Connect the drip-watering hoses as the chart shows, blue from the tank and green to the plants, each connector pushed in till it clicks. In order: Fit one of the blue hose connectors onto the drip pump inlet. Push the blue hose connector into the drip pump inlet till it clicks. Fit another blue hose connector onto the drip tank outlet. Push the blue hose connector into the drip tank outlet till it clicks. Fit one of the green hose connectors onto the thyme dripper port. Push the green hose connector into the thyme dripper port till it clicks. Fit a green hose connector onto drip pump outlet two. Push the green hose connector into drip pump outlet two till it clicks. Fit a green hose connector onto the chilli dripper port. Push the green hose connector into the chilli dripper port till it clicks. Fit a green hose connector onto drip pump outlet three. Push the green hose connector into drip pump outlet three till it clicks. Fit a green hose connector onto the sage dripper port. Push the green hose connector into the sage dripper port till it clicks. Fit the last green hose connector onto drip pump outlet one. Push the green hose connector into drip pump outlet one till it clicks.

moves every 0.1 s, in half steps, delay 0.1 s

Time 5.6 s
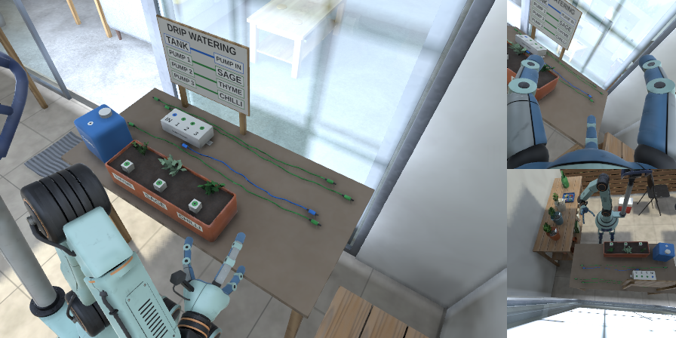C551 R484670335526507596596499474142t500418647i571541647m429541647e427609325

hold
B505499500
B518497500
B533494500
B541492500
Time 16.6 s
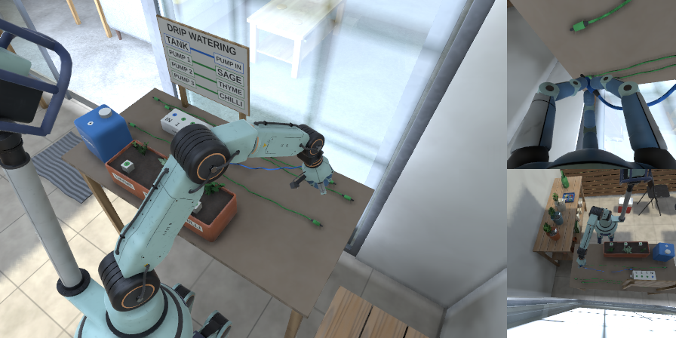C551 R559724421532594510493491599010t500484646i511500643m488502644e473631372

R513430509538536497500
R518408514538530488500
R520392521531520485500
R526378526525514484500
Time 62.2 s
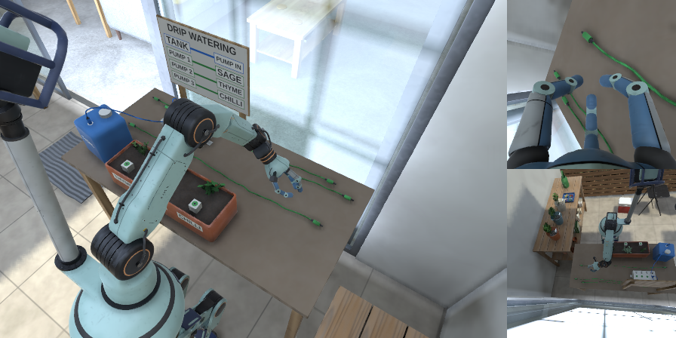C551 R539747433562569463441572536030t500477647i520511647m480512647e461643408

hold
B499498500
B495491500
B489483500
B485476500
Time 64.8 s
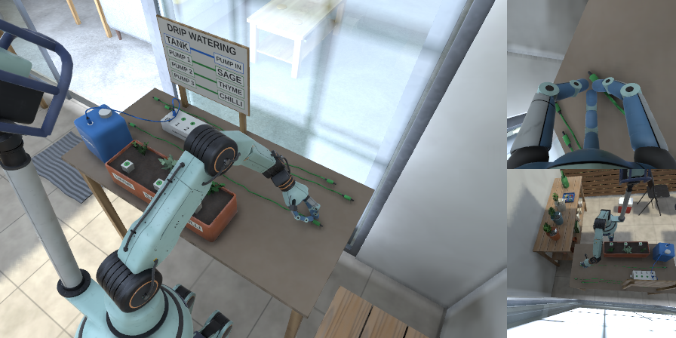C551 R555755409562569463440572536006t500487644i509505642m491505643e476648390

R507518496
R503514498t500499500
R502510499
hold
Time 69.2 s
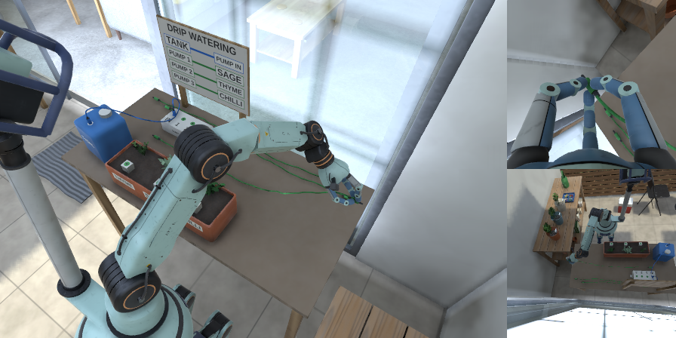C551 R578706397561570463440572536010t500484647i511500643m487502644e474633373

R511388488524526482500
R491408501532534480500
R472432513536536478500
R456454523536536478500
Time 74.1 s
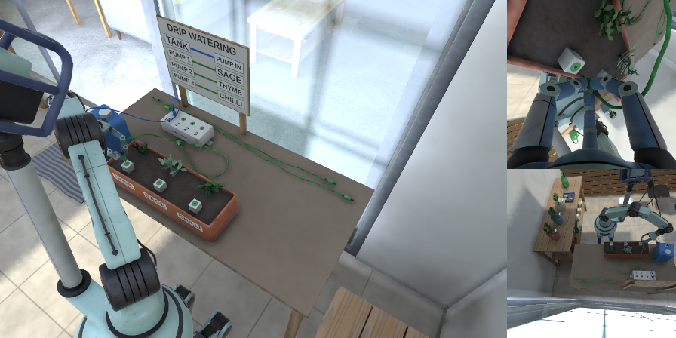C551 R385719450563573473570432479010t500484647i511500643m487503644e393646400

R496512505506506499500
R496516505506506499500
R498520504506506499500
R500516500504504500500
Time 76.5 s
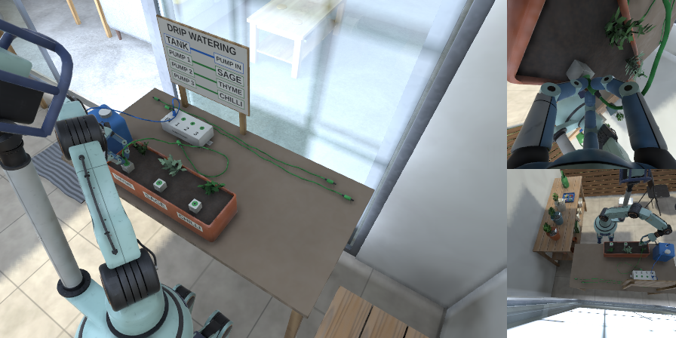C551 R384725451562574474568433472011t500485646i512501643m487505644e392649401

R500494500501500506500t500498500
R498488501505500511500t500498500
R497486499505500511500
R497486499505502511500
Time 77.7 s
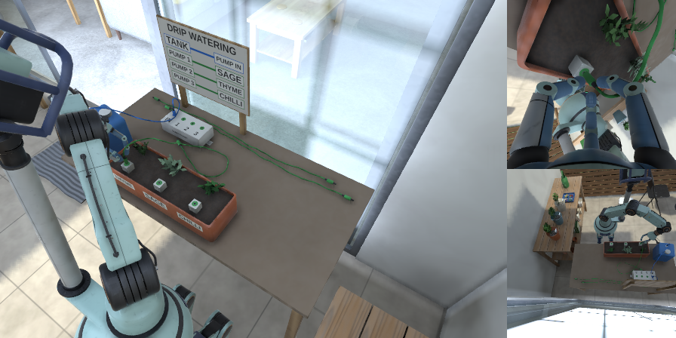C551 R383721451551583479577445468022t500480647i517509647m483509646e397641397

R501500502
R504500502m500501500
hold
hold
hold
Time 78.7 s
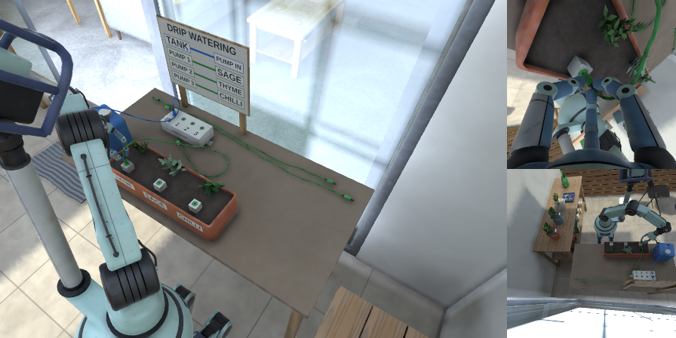C551 R384721451551583479577444468012t500480647i510505648m490506648e397641397

Ri491496497m508496497
Ri489495495m510494496
Ri488495494m513494494
Ri487496493m516494492
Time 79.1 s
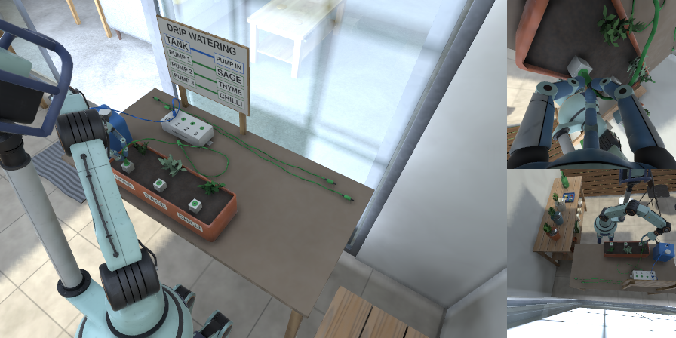C551 R384721451551583479577444468010t500480647i509503648m490504648e397641397

Ri485497492m517495491
hold
hold
R498506501
R497510499
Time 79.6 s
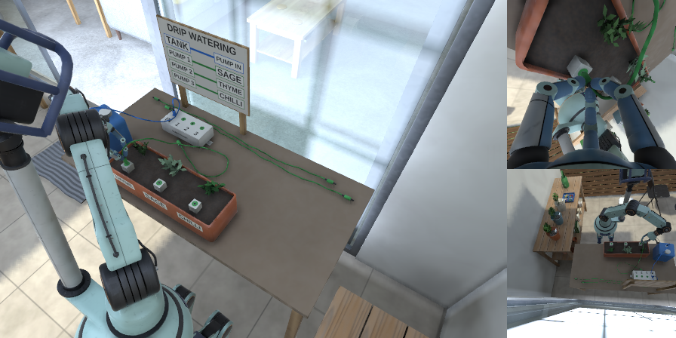C551 R383721451551583479577444468009t500480647i509502647m491503648e397641397

R497512499
R499516498i497502498m503501498
R499520498i495503498m504502498
R500522500i493502497m505501497
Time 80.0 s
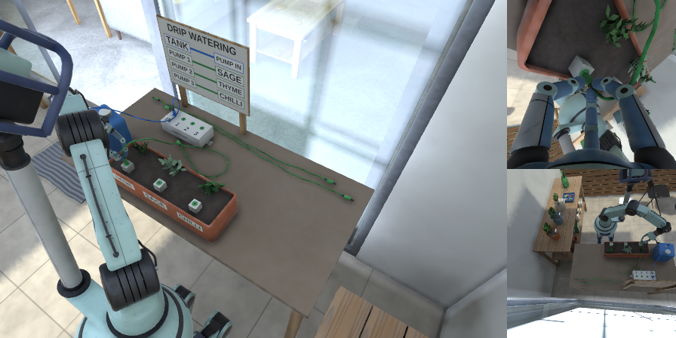C551 R383722451551583479577444468011t500480647i510505647m491505647e397641397

R498516501i489499496m507498496
R498518501i487493495m510492495
R500518500i489489495m512488494
R500520500
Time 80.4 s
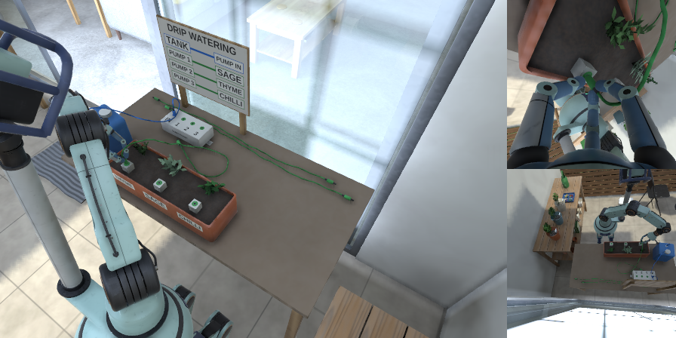C551 R383724451552583479576444468014t500480647i509509648m490507648e396642398

R500518500
R498518501
Ri497494498m503496499
Ri495490496m505493497
Ri493486494m507489496
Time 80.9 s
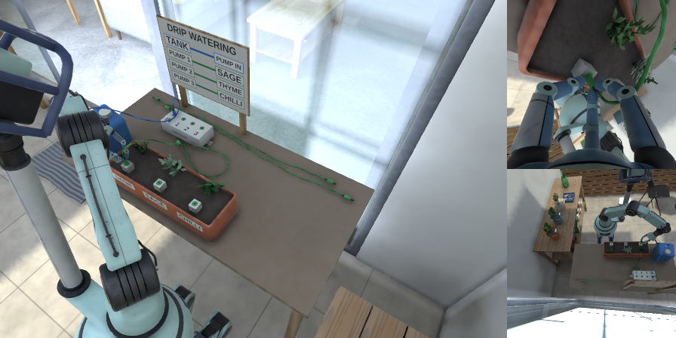C551 R383724451552583479576444468014t500480647i509509648m491508648e396642398

R500518500i490482492m509485494
Ri490480491m510483493
Ri490488493m509491495
R500514500i497496498m502497499
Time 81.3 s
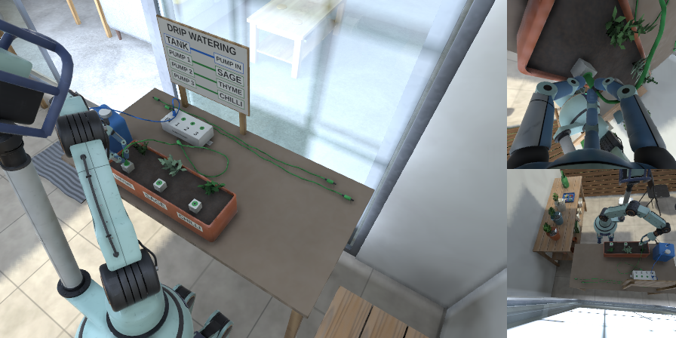C551 R383724451552583479576444468012t500480647i510507648m491506648e396642398

R501508502t500499500i500503500m498503500
R501504502t500496500i502504500m496504500
R501498502t500494500i504504500m495504500
R500492500i511505499m487506499
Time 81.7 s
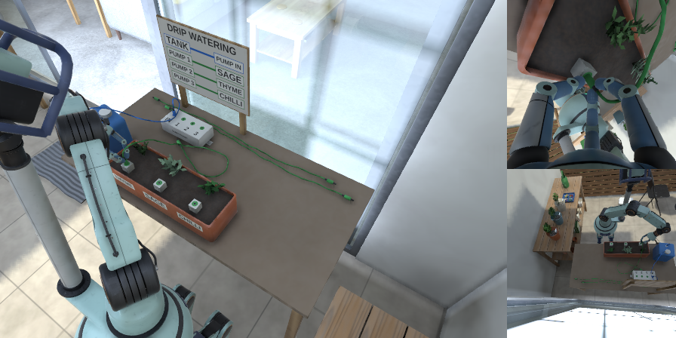C551 R383724451552583479576444468016t500479647i511509648m490508648e396642398

R494486501t500499500i510504499m489504499
R484482505t500502500i506501499m493502499
R474478511m498500500
R465466520i499499500m501499500
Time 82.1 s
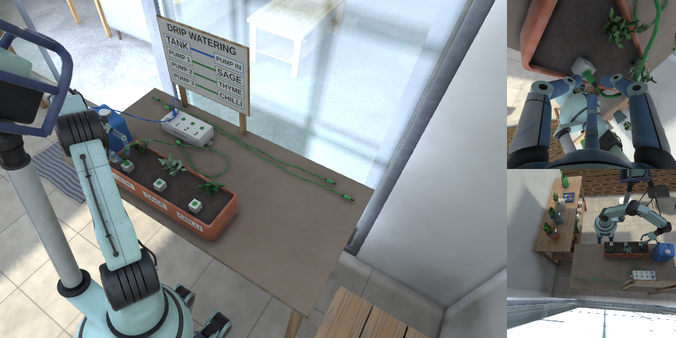C551 R381721452551583479577444468033t500476647i521513647m479513647e396642398

R465454527498500501500i499499500
R494444532490500514500
R531442535482502528500
R567450531481504541500
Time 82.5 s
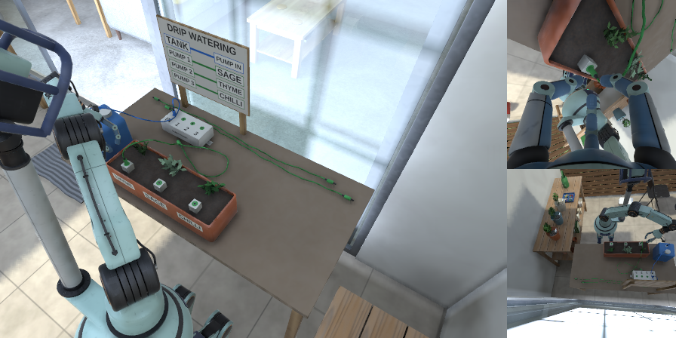C551 R376712457548584476579447470030t500477647i520512647m480512646e393646400

R583466523481506549500
R589476517486508553500
R588482516492510555500
R584486513499514555500
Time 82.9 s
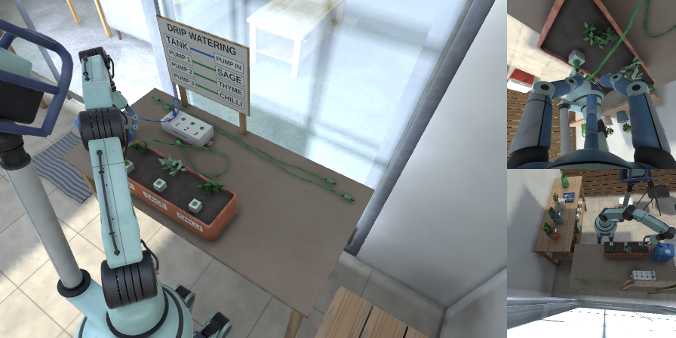C551 R394703462510592462593478471030t500477647i520512647m480512646e415642403

R580488511507516552500
R579490509516518551500
R578494508521522548500
R578498508527526542500
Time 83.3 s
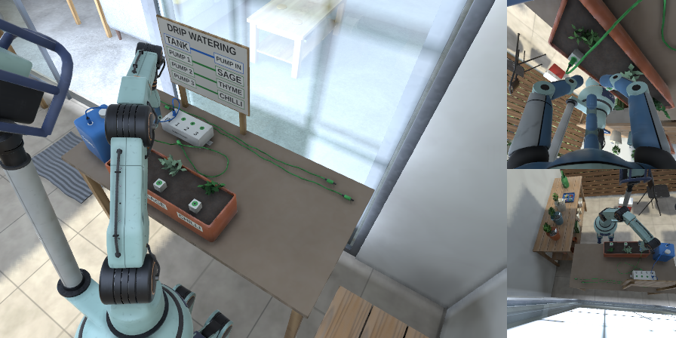C551 R408701465473591468591513461030t500477647i520512647m480512646e429637399

R579500509532528536500
R582502507538530530500
R584504506538534523500
R588510509538538516500
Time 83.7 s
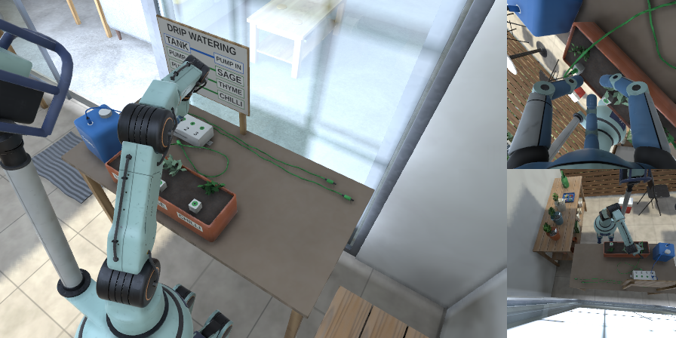C551 R424701467444583497573548452030t500477647i520512647m480512646e442628387

R587520511539538509500
R581534516539538502500
R567548520534538498500
R541558519520526497500
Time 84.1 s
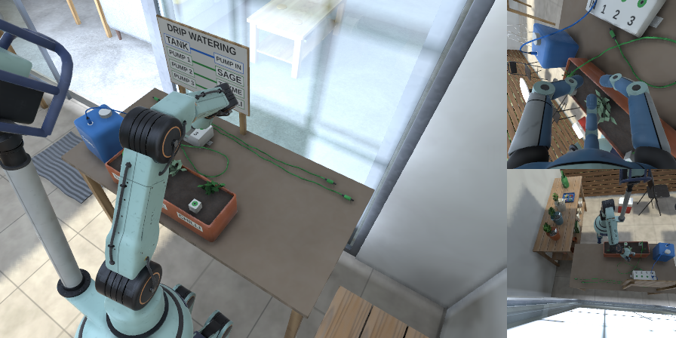C551 R445706472444571541553570452030t500477647i520512647m480512646e449622376

R516560518507510496500
R501548516
R494528509
R495514503
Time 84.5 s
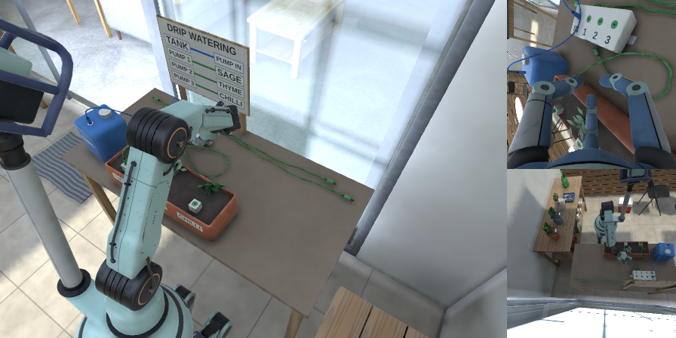C551 R448716476448570550550572451030t500477647i520512647m480512646e450625379

hold
hold
hold
hold
R478512509504506502500
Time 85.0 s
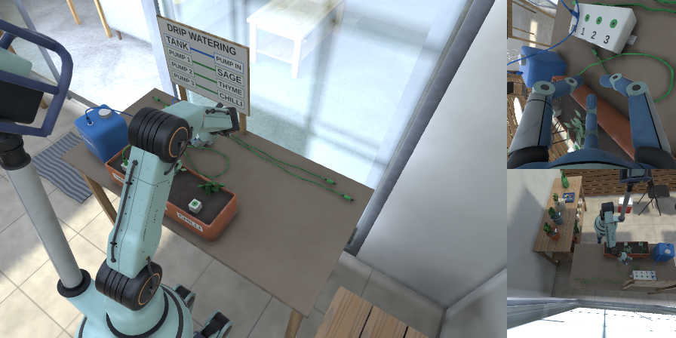C551 R448718476449570550550572452030t500477647i520512647m480512646e451626380

R455526519509514504500
R437538528509524504500
R431542534509532504500
R435544536504538502500
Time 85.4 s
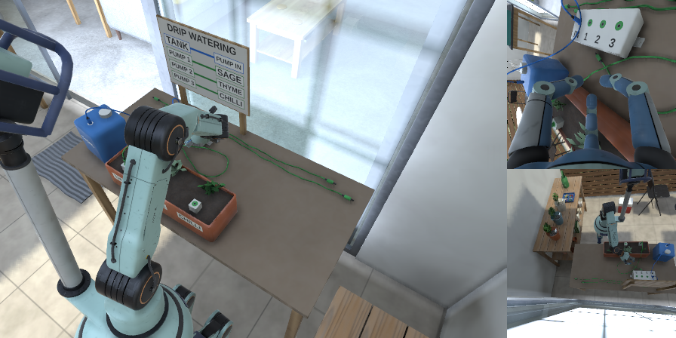C551 R440723480452566558543575450030t500477647i520512647m480512646e448626382

R444544535496540500500
R459536528489534497500
R471528525489524497500
R482518521493514497500
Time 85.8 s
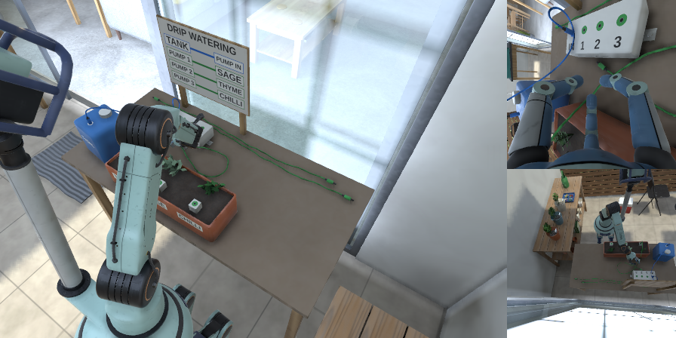C551 R428732488470567568528574439030t500477647i520512647m480512646e441627387

R491512515
R495506508
R498504504
hold
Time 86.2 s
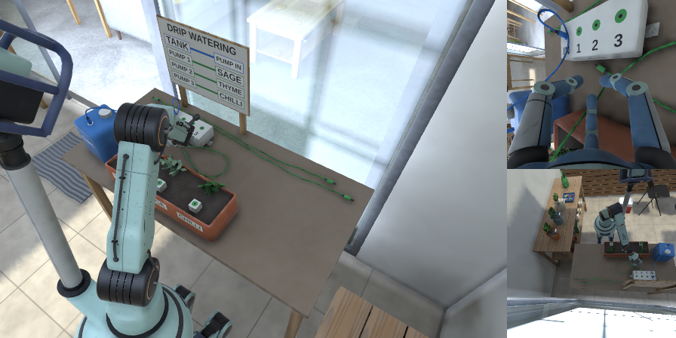C551 R425735492475569567525572435030t500477647i520512647m480512646e439629390

hold
hold
R496506509t500503499i496498499m503498499
R493516519t500511496i487492494m512492494
R490524525498500501500t500505498i494497498m505497498
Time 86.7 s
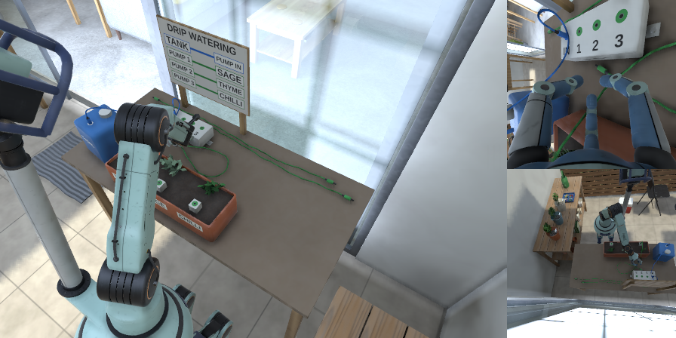C551 R425736493475569567525572435027t500479646i519511646m481511646e438631392

R488528526t500511495i486492493m513492493
R490530525501500502500t500495502i506503503m495503503
R490534525
R490534522
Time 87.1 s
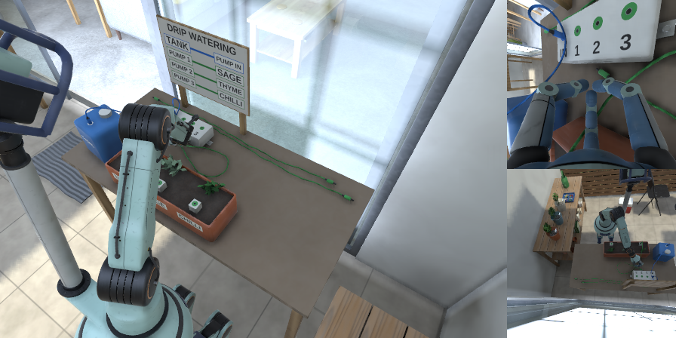C551 R423742498474570567525572435006t500487643i508505642m491505642e438635397

R493536519500502500500
R495536518t500499501m498501501
R495538515
R496538512
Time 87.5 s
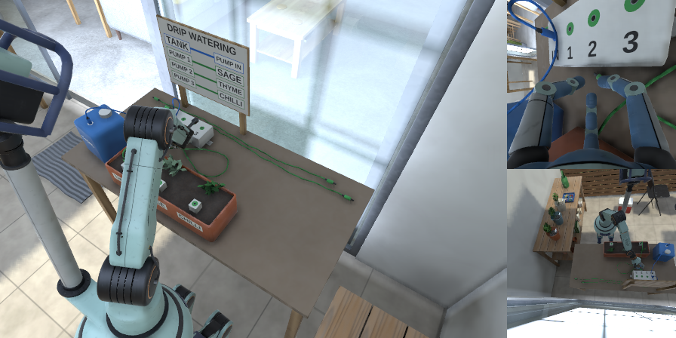C551 R421751503474569567524572435024t500480646i517510646m483510646e437644404

R496538509
R497532507
R498526504
R499520503
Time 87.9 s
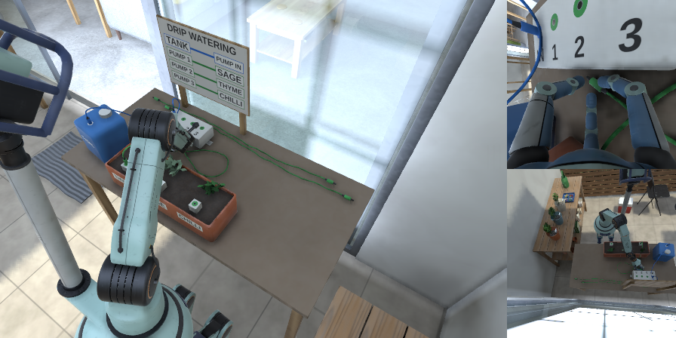C551 R420758505474569567524572435024t500479647i517510646m482510646e437648407

R498512501
R498508501i501502501
Ri501504501m500503501
hold
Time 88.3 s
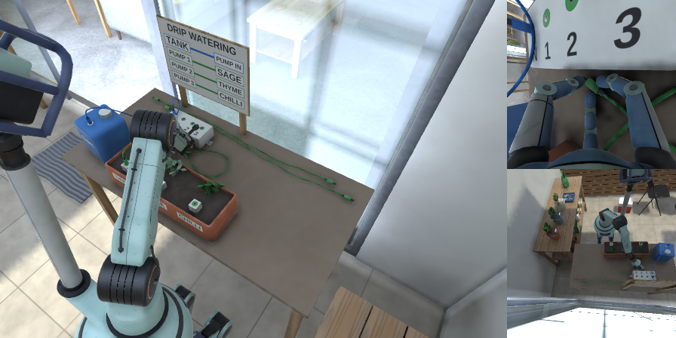C551 R420760505474569567524572435022t500479647i517507646m483507646e437650408

Ri501505502m499505502
Rt500505500i490497501m509497501
Ri484494493m515494494
hold
Ri490499495m510499495
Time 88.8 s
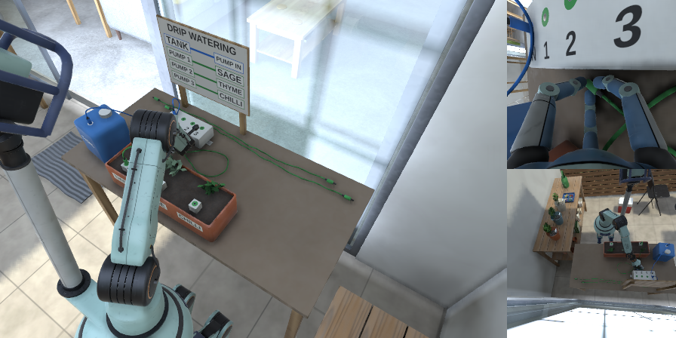C551 R420761505474569567524572435012t500484647i512503645m487503645e437650409

Ri491501497m509501497
Rt500502499
hold
hold
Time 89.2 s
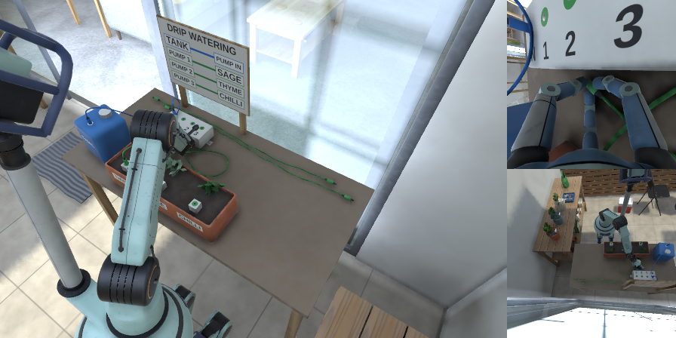C551 R420760505474569567524572435011t500485646i512504645m487504646e437650409

hold
hold
Rt500499501i482493489m518493489
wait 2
Ri483496490m518496490
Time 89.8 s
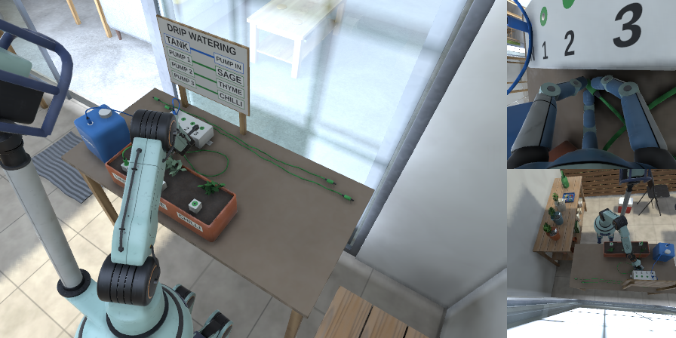C551 R420761505474569567524572435011t500483647i511501644m487501645e437650409

Rt500502499i484497491
hold
Rt500504497
hold
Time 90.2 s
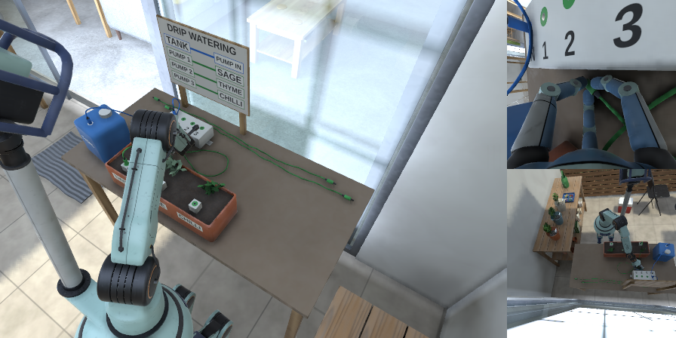C551 R420761505474569567524572435011t500484647i511501644m487502645e437650409

hold
hold
R500486500
R500470500
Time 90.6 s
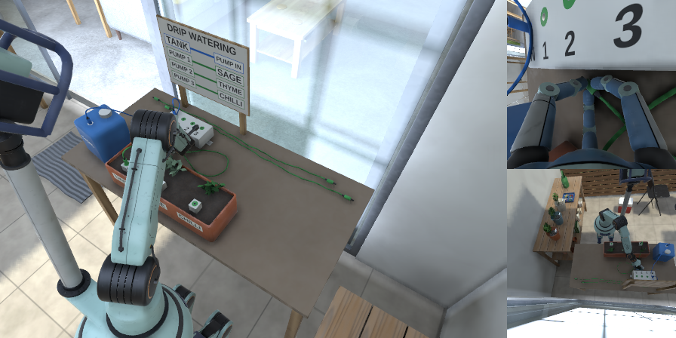C551 R420760505474569567524572435010t500485646i511501644m487502645e437649408

R501456497
R501446494499498498500
R503434493501488494500
R504428495503478489500
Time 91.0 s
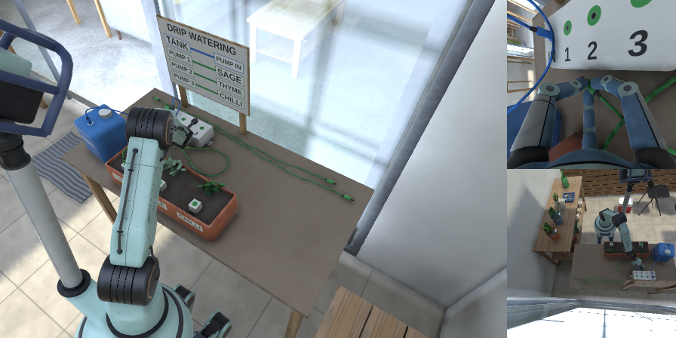C551 R420750504474570567526572435010t500485646i511501644m487502645e437644405

R505440497505466482500
R503452498505456478500
R504462500504452476500
R506468501505454473500
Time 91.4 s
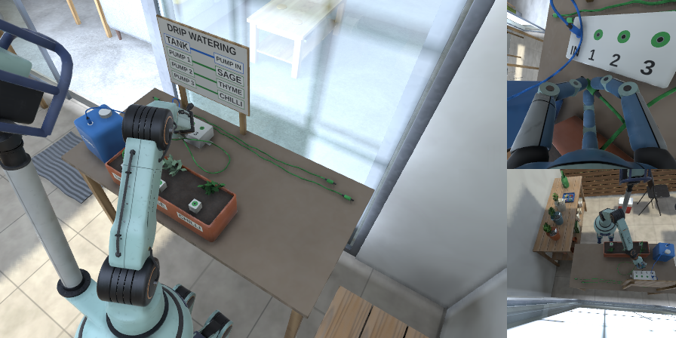C551 R420737503466571561552568449010t500485646i511501644m487502645e438638399

R506472501504454472500
R507476503503452470500
R505480504503454470500
R506482506504456469500
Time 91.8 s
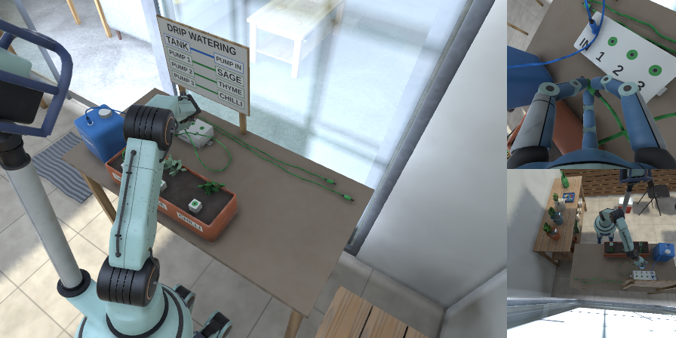C551 R422732504463578550580555474010t500485646i511501644m487502645e439638398

R506484506503458467500
R504484507502460466500
R504486510503458463500
R505490511503460463500
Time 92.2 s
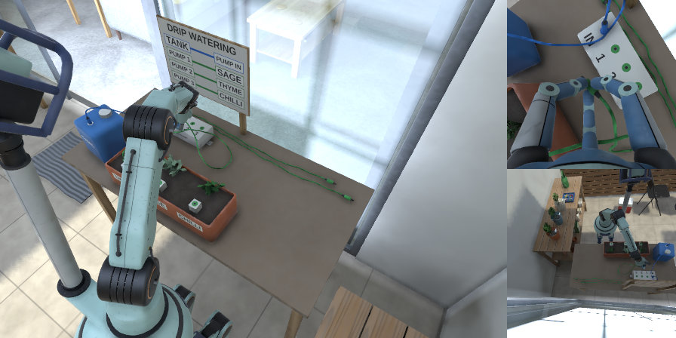C551 R423728505469586541595532504010t500485646i511501644m487502645e438639400

R506490510504464462500
R505490511503464460500
R506492513505466459500
R506496513507468458500
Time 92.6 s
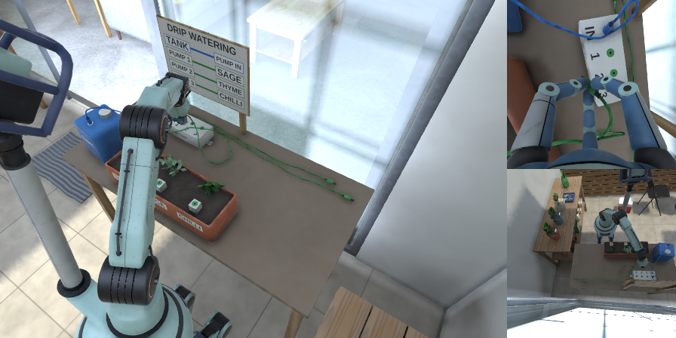C551 R425726507484592537595503532010t500485646i511501644m487502645e434641402

R507498515507468455500
R507498515507468455500
R508502516510470456500
R511506517512472455500
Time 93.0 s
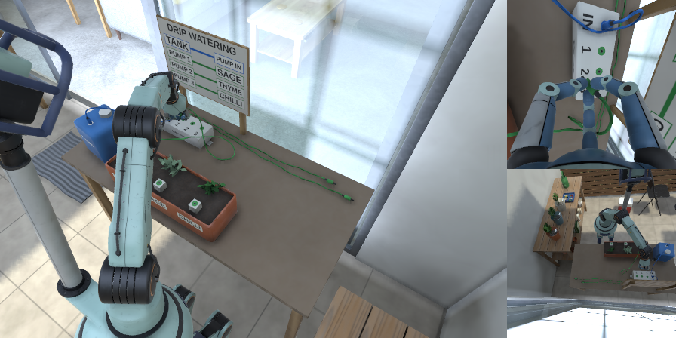C551 R428726510505591541580471553010t500485646i511501644m487502645e430641403

R510510520513474457500
R511516521515474455500
R511520521516476457500
R512526523514480463500
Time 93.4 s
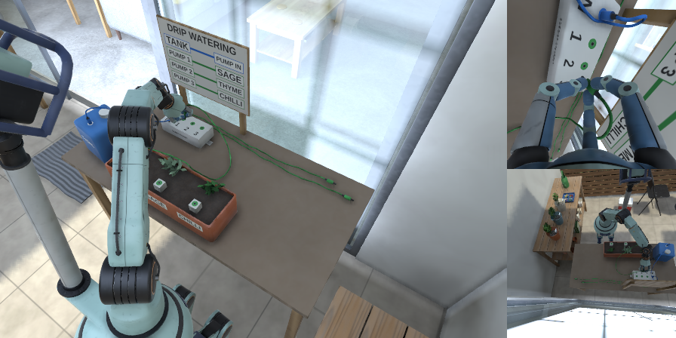C551 R431728515525581553553442563010t500485646i511501644m487502645e426642404

R513536525510486478500
R514540526504494491500
R513532520
R507520512
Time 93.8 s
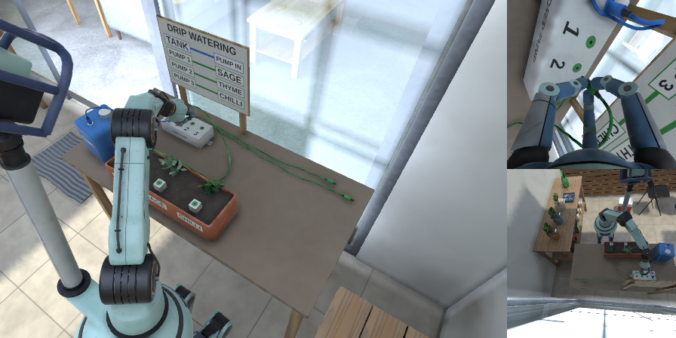C551 R434736522531574560538433563010t500485646i511501644m487502645e425649409

hold
R503502501502500499500
hold
hold
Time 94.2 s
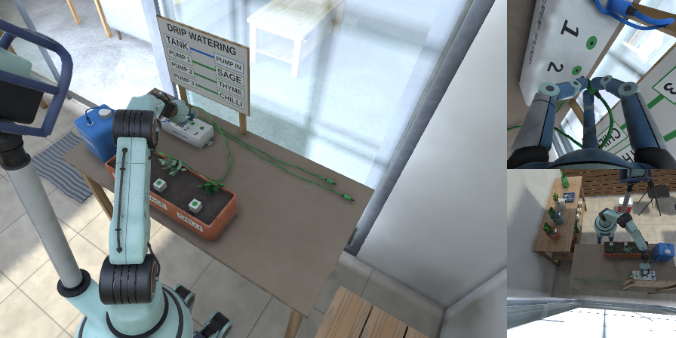C551 R434737522532573560538432563010t500485646i511501644m487502645e425650409

hold
R497504499
R494510499501498497500
R494516499501496494500
R496518498
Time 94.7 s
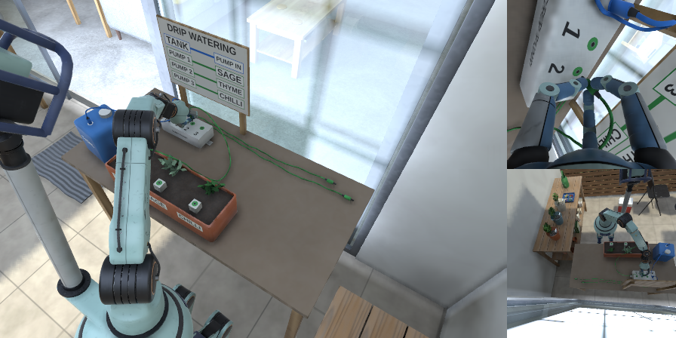C551 R434738522532573561537432563010t500485646i511501644m487502645e425650410

R499514498
R503510501
R504506502502500499500
R501506502
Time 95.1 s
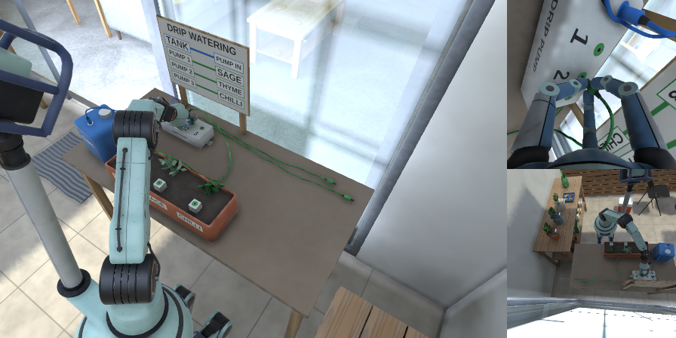C551 R434741522533572561535431563010t500485646i511501644m487502645e424651410

R500508500
R500508500
R500508500
hold
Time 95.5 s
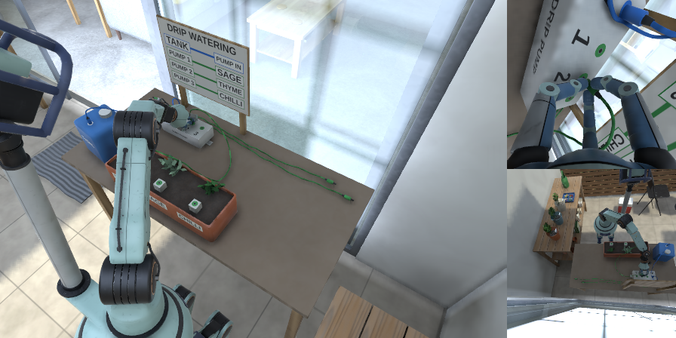C551 R434742522533571562535430562010t500485645i511501643m487502645e424652411

hold
R501510502
R501514502
R500514500
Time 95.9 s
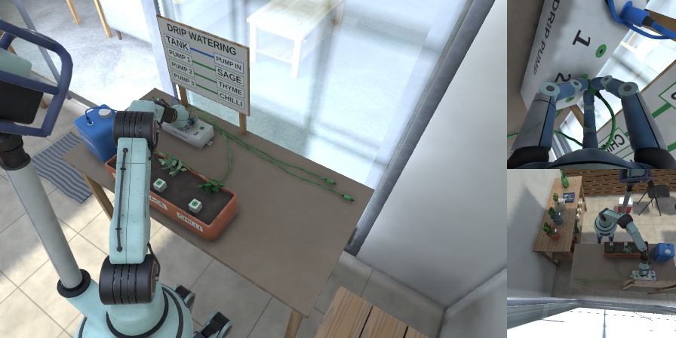C551 R434742522533571562535430562009t500486645i511501643m487502645e424652411

hold
hold
R501508502
hold
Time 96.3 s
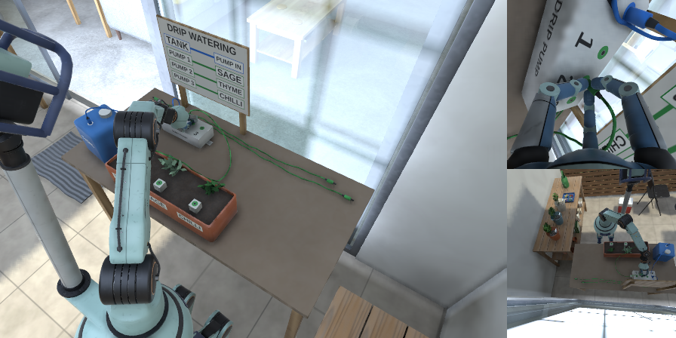C551 R434743522533571562535430562009t500486645i511502644m487503645e424652411

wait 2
R501506502t500499501i492498496m509498496
R501502502t500499500i499500500m501500500
Rt500498500i502501500m498501500
R501500502498500501500t500497500i502501500m498501500
